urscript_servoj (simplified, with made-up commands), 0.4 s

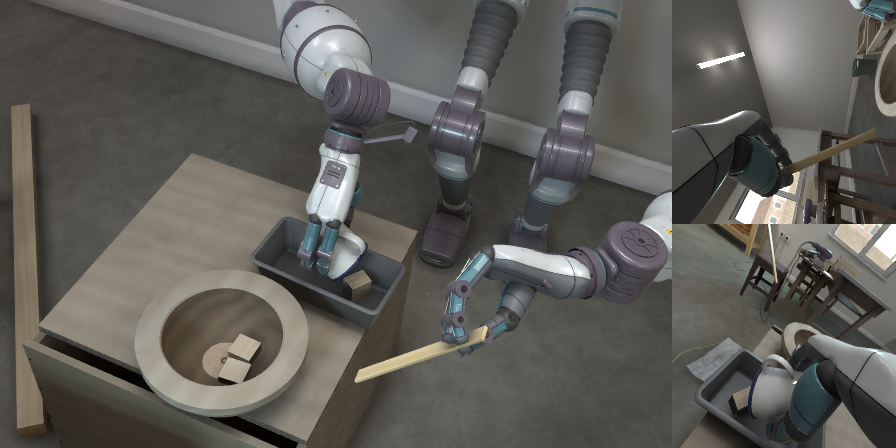R joints 27 37 -21 126 4 -71 44, 550 -240 467, -1 -1 -100, 99 -10 -1, 74, tips 22 10 153, 30 106 155, 6 104 154. L joints 63 34 -43 100 -43 8 34, 834 10 687, 90 -33 -29, 12 82 -56, 0, tips 22 -47 153, 30 -68 154, 6 -66 154. Torso joints 241. Camera 1464 14 1483, -68 -18 -71, -31 95 5
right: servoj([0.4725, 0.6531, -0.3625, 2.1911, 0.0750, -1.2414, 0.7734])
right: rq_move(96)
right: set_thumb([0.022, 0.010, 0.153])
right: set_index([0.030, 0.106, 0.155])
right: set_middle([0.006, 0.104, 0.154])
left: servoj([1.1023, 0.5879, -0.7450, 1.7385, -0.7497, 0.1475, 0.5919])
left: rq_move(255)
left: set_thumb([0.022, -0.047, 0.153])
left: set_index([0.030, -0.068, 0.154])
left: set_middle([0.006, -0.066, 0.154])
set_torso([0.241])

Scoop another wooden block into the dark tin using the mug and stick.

right: servoj([0.5279, 0.6131, -0.4379, 2.1898, -0.0427, -1.3658, 0.7369])
right: rq_move(127)
right: set_thumb([0.023, 0.039, 0.150])
right: set_index([0.030, 0.087, 0.153])
right: set_middle([0.006, 0.095, 0.153])
left: servoj([1.1009, 0.5871, -0.7427, 1.7378, -0.7496, 0.1499, 0.5907])
left: set_thumb([0.024, -0.068, 0.145])
left: set_index([0.029, -0.056, 0.150])
left: set_middle([0.007, -0.058, 0.149])
